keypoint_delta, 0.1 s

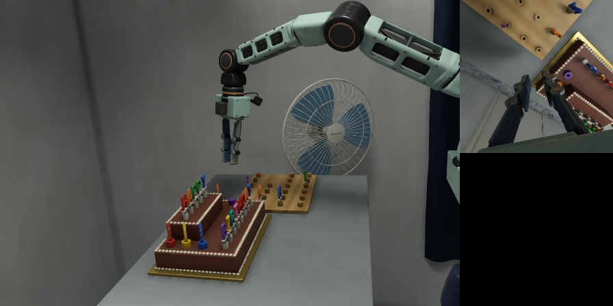R -30 369 1283, -12 99 -5, 61 4 -80, 24. Base. Camera 539, -2 27 96, 100 8 0

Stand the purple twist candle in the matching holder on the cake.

R508505524503500496513500506
